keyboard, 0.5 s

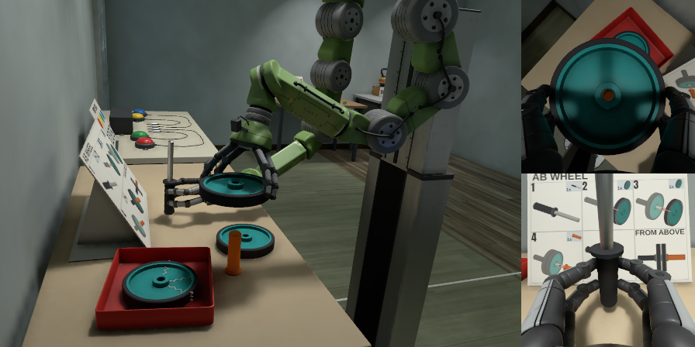R -238 452 1128, -95 12 -28, -28 0 96, 23, tips 19 -20 146, 18 19 146, -18 20 146, -18 -20 146. L -29 314 857, -22 91 -34, -84 0 54, 126, tips 19 85 140, 18 -85 139, -18 -81 141, -18 80 142. Base. Camera 536, 2 31 95, 100 -7 0

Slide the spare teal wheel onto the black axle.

R> x15 L> a68 r37 w90 e16 index 0 1 0
